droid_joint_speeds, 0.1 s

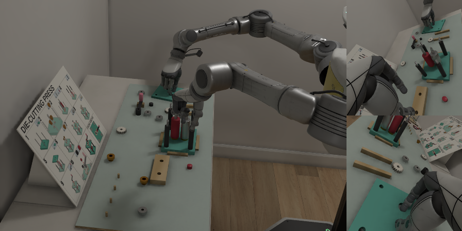R joints 69 71 -71 85 122 -54 -49, 687 -343 26, 0 3 -100, 39 92 3, 7, tips 16 34 134, 17 66 135, 7 47 80, -11 44 72. L joints 110 84 -95 120 110 -46 6, 592 234 231, 0 0 -100, -65 76 0, 17, tips 15 -28 134, 17 -74 136, 7 -47 80, -11 -44 71. Torso joints 588. Base. Camera 561 1412 958, 6 -86 -51, -99 -10 5

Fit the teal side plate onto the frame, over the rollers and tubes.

[0.07, 0.06, -0.18, 0.21, -0.33, 0.40, 0.74, 0.93, 0.000, 0.000, 0.000, 0.000, 0.000, 0.000, 0.000, 0.000, 0.000, 0.000, 0.000, 0.000, 0.00, 0.00, 0.00, 0.00, 0.00, 0.00, 0.00, 0.84, 0.000, 0.000, 0.000, 0.000, 0.000, 0.000, 0.000, 0.000, 0.000, 0.000, 0.000, 0.000, 0.000, 0.000, 0.000, 0.00]
